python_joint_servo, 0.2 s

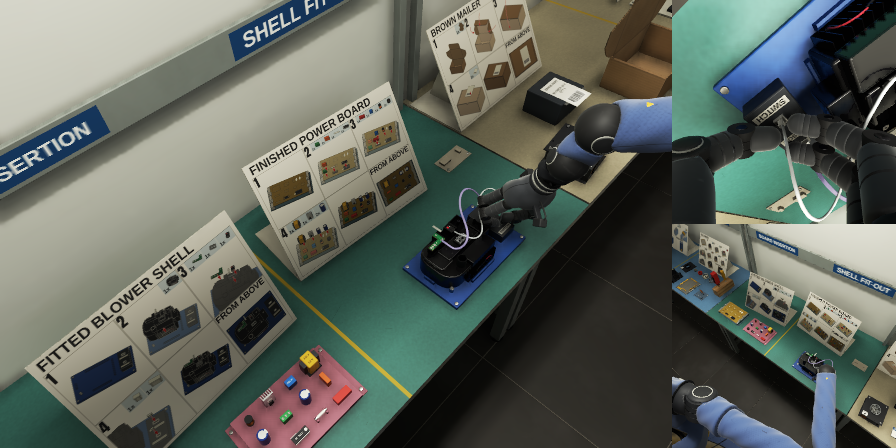R joints 51 106 -66 116 -53 -8 74, 528 -758 843, 38 -8 -92, 82 49 29, 4, tips 0 -14 158, 15 13 160, -15 12 160. Torso joints 607. Base. Camera 481 75 1804, 32 -54 -78, -90 -43 -7
arm.servo_j([0.884, 1.844, -1.145, 2.031, -0.919, -0.131, 1.291])
arm.gripper.move(0.004)
arm.move_thumb(0.000, -0.014, 0.158)
arm.move_index(0.015, 0.013, 0.160)
arm.move_middle(-0.015, 0.012, 0.160)
torso.move(0.607)
base.move(0.000, 0.000, 0.000)

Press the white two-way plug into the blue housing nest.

arm.servo_j([0.884, 1.844, -1.145, 2.030, -0.918, -0.129, 1.286])
arm.gripper.move(0.008)
arm.move_thumb(0.000, -0.018, 0.159)
arm.move_index(0.015, 0.015, 0.160)
arm.move_middle(-0.015, 0.015, 0.160)
